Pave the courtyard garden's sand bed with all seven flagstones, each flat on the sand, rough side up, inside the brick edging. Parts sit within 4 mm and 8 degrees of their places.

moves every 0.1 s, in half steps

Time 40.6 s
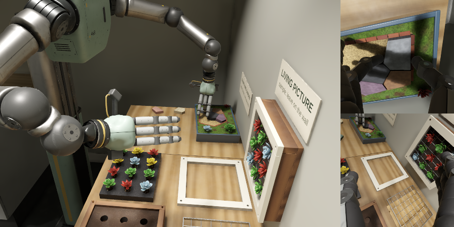C529 R489591391568537563573459446126t500425645i523574647m500574647r477574647e377566388 L548659558501600504531496595046t500533645i523415642m500470647r477413641e504556606

L461482479498482496500t500501500i500488492m500498500r500490493
L437492465492472486500t500504500i500488492m500495500r500490493
L419494457486464476500t500504500i500491493r500492494
L411498454477462463500i500493494m500496500r500493494e468524562
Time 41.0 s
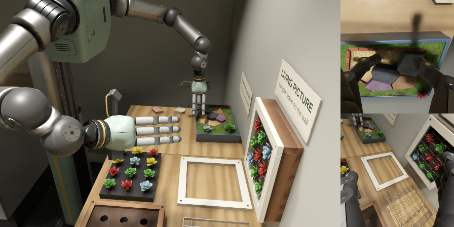C529 R489591391568537563573459446126t500425645i523574647m500574647r477574647e377567388 L538657552507600501515498599052t500535645i523403634m500466647r477404635e501558614

L410498452470462457500
L403498448466460471500
L402500445469460493500r500496497
L414508445487462522500
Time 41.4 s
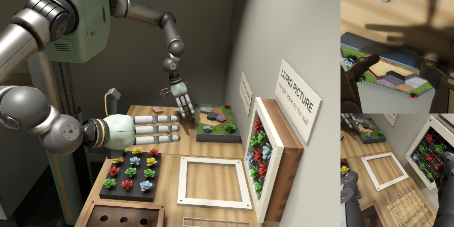C529 R489590391568537563573458446126t500425645i523574647m500574647r477574647e377567388 L517656539532594485484521596057t500538645i523402633m500464646r477400631e494565622

L424516448504466544500r500498498e540508405
L435522453514466548500e549486385
L443530462516470540500e537484394
L459534478510480522500e515502435
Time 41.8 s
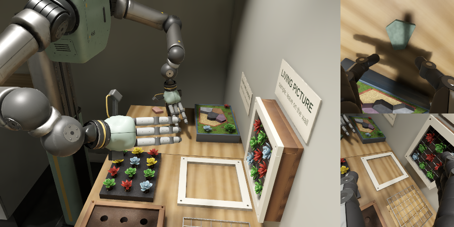C529 R489591391568537563573459446126t500425645i523574647m500574647r477574647e378566388 L502662529504600496456505590057t500538645i523402633m500463646r477398629e502565601

L476532493504490509500
L487520502501496503500
L496506502
hold
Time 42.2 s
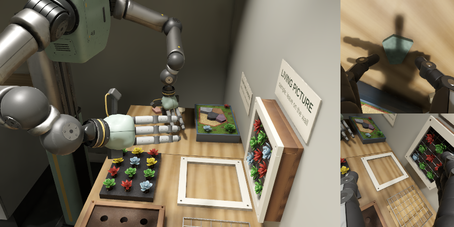C529 R489591392568537563573458446126t500425645i523574647m500574647r477574647e377567388 L498666528500600498452502588057t500538645i523402633m500463646r477398629e502568597

hold
hold
hold
L499508502
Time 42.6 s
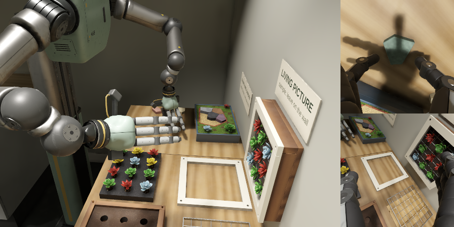C529 R489591391568537563573459446126t500425645i523574647m500574647r477574647e377566388 L499666527500600498452502588057t500538645i523402633m500463646r477398629e502568597

L499520502t500498500i500496496m500502500
L499524502499500497500m500504500
L501522503t500495499i500499499m500507499r500505504
L499518502t500497500i500496496m500502500r500499500
